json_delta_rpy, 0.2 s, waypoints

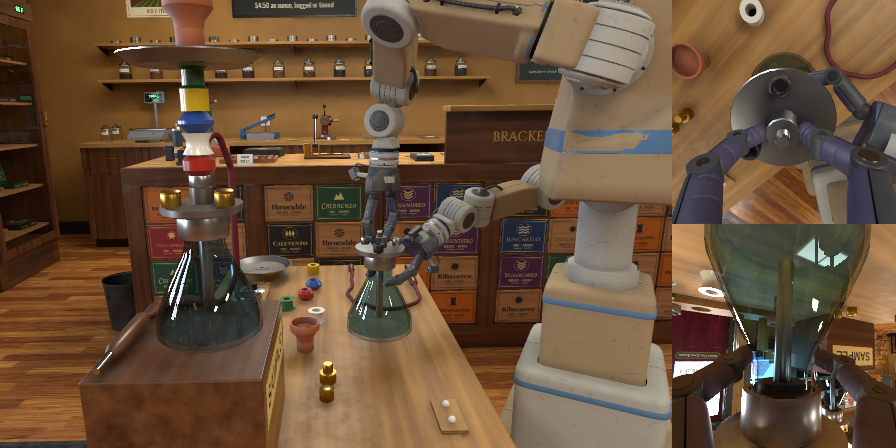R 403 140 120, 45 77 -46, -86 50 0, 49, tips 0 -34 146, 0 32 146. L 404 142 206, 2 1 -100, -19 -98 -1, 22, tips 0 19 145, 0 -20 146. Base. Camera -4 1048 462, 48 -85 -22, -87 -49 -1

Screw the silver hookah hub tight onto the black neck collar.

{"right": {"position": {"x": -0.5, "y": -0.4, "z": -2.4}, "rotation": {"roll": -0.2, "pitch": 0.1, "yaw": 0.0}, "grip": 0.27, "thumb": {"thumb_x": 0.0, "thumb_y": 27.9, "thumb_z": -8.4}, "index": {"index_x": 0.0, "index_y": -40.1, "index_z": -16.1}}, "left": {"position": {"x": 0.6, "y": 2.1, "z": -1.4}, "rotation": {"roll": 0.2, "pitch": 0.1, "yaw": -29.7}, "grip": 0.06, "thumb": {"thumb_x": 0.0, "thumb_y": -35.2, "thumb_z": -20.5}, "index": {"index_x": 0.0, "index_y": 50.0, "index_z": -34.8}}, "base": {"forward": -0.1, "left": 0.1, "turn_left": 0.0}}
